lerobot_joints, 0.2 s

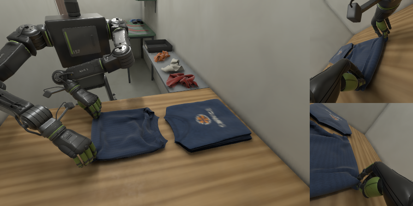R joints 68 37 -78 75 77 -37 -5, 630 -130 39, 15 13 -98, 75 64 19, 0, tips 17 43 123, 24 56 126, 2 48 125, -12 47 121, -28 50 109. L joints 80 -11 -105 92 48 -115 137, 410 -73 43, 17 12 -98, -80 -56 -21, 0, tips 14 -47 124, 16 -61 127, 4 -59 126, -12 -48 120, -28 -53 109. Torso joints 361. Base. Camera 1016 -77 547, -68 39 -62, 49 87 2
{"right_j1.pos": 68.5, "right_j2.pos": 36.7, "right_j3.pos": -77.9, "right_j4.pos": 75.4, "right_j5.pos": 77.2, "right_j6.pos": -36.6, "right_j7.pos": -4.7, "right_grip.pos": 0, "right_thumb_x.pos": 17.0, "right_thumb_y.pos": 42.7, "right_thumb_z.pos": 122.9, "right_index_x.pos": 24.4, "right_index_y.pos": 56.3, "right_index_z.pos": 126.3, "right_middle_x.pos": 2.0, "right_middle_y.pos": 48.1, "right_middle_z.pos": 125.2, "right_ring_x.pos": -12.4, "right_ring_y.pos": 47.1, "right_ring_z.pos": 121.1, "right_little_x.pos": -28.0, "right_little_y.pos": 49.5, "right_little_z.pos": 109.3, "left_j1.pos": 80.1, "left_j2.pos": -11.5, "left_j3.pos": -105.2, "left_j4.pos": 91.8, "left_j5.pos": 47.9, "left_j6.pos": -115.4, "left_j7.pos": 137.0, "left_grip.pos": 0, "left_thumb_x.pos": 13.9, "left_thumb_y.pos": -46.6, "left_thumb_z.pos": 124.2, "left_index_x.pos": 16.0, "left_index_y.pos": -61.2, "left_index_z.pos": 126.6, "left_middle_x.pos": 3.8, "left_middle_y.pos": -58.8, "left_middle_z.pos": 126.1, "left_ring_x.pos": -12.3, "left_ring_y.pos": -48.0, "left_ring_z.pos": 119.7, "left_little_x.pos": -27.6, "left_little_y.pos": -52.7, "left_little_z.pos": 109.0, "t1.pos": 361.1, "forward.pos": 0.0, "left.pos": 0.0, "turn_left.pos": 0.0}

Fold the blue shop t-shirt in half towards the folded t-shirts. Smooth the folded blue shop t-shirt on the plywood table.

{"right_j1.pos": 70.1, "right_j2.pos": 35.8, "right_j3.pos": -77.9, "right_j4.pos": 75.1, "right_j5.pos": 77.0, "right_j6.pos": -38.4, "right_j7.pos": -3.6, "right_grip.pos": 0, "right_thumb_x.pos": 19.3, "right_thumb_y.pos": 72.6, "right_thumb_z.pos": 107.1, "right_index_x.pos": 19.2, "right_index_y.pos": 35.4, "right_index_z.pos": 116.6, "right_middle_x.pos": 4.7, "right_middle_y.pos": 39.0, "right_middle_z.pos": 119.7, "right_ring_x.pos": -12.4, "right_ring_y.pos": 47.8, "right_ring_z.pos": 121.1, "right_little_x.pos": -27.9, "right_little_y.pos": 49.5, "right_little_z.pos": 109.3, "left_j1.pos": 81.9, "left_j2.pos": -10.2, "left_j3.pos": -104.5, "left_j4.pos": 93.7, "left_j5.pos": 49.5, "left_j6.pos": -115.8, "left_j7.pos": 137.0, "left_grip.pos": 0, "left_thumb_x.pos": 19.5, "left_thumb_y.pos": -79.8, "left_thumb_z.pos": 105.8, "left_index_x.pos": 19.2, "left_index_y.pos": -36.9, "left_index_z.pos": 117.3, "left_middle_x.pos": 4.6, "left_middle_y.pos": -47.0, "left_middle_z.pos": 120.7, "left_ring_x.pos": -12.3, "left_ring_y.pos": -47.7, "left_ring_z.pos": 119.5, "left_little_x.pos": -27.6, "left_little_y.pos": -52.6, "left_little_z.pos": 109.0, "t1.pos": 361.3, "forward.pos": 0.2, "left.pos": 0.1, "turn_left.pos": 0.0}
